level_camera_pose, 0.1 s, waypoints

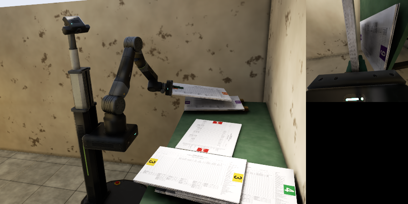R 185 569 1913, 99 16 -6, -16 99 1, 10. Base. Camera 1562, -2 33 95, 100 6 0
R546642728599516494484599501010 B500500500

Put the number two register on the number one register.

R546641728599511493489599501000
